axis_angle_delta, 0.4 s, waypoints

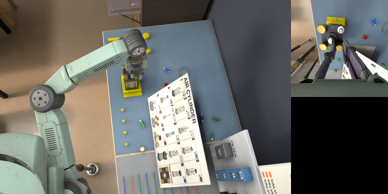R 506 458 1002, 0 -1 -100, 100 6 0, 20. Base. Camera 466 32 1938, 7 32 -95, 99 -14 2

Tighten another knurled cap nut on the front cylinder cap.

rotation: 0.00 -0.01 -1.00 56.5; gripper: 1.2
base: 0.0 0.0 0.0
